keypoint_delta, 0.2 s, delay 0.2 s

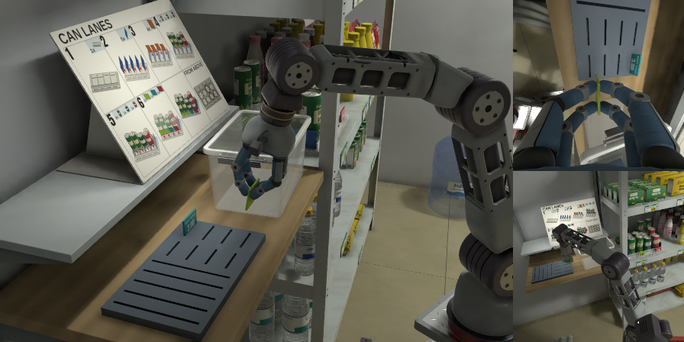R -10 477 913, -27 96 11, -90 -29 32, 0, tips 18 -8 146, 18 7 146, -18 7 147, -18 -8 146. Base. Camera 600, 0 44 90, 100 1 0

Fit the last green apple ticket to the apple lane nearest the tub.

R604472538502501499502501499t500509496i500487494m500485493r500515493 B500500500
